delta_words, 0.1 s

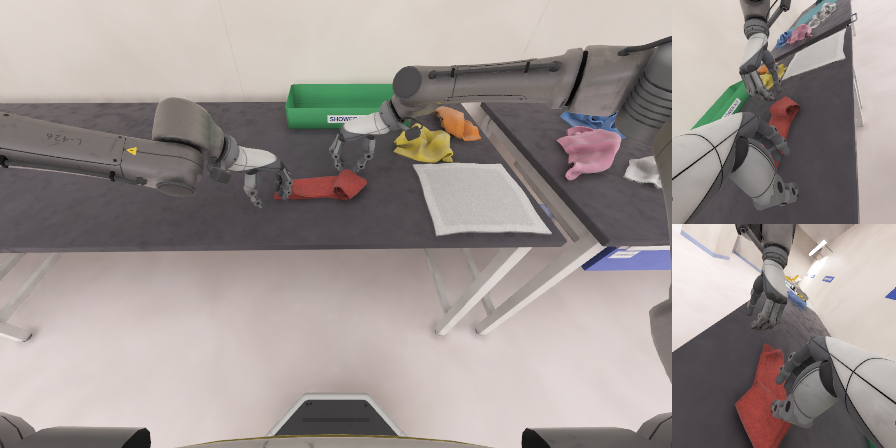R 32 393 540, -17 99 2, -97 -17 15, 23, tips 15 31 134, 25 70 135, 7 70 135, -12 70 132. L -149 408 435, 1 100 0, -74 0 -67, 40, tips 14 -23 134, 25 -79 135, 6 -79 135, -11 -79 132. Base. Head 0 49. Camera 481, 0 75 66, 100 0 0

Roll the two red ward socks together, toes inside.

R right 6 down 6 near 1 cw 4 tipleft 1 open 4t500498500i500502500m500502500r500502500 L right 0 close 1t500500500i500500500m500500500r500499501 B500500500 E500500
